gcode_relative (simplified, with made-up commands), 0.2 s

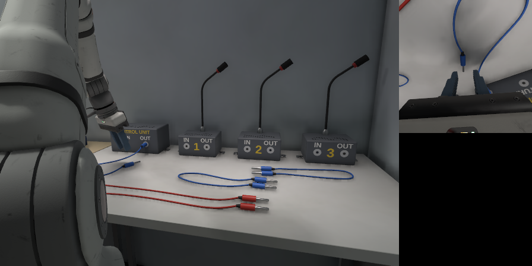R 660 136 77, 26 -23 -94, 65 76 -1, 32. Camera -120 -154 288, 98 4 -22, 3 -100 -3

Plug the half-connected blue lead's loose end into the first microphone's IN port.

G91 G1 X-5.2 Y1.2 Z-1.3 A-0.1 B-0.3 C-1.3 S31.5
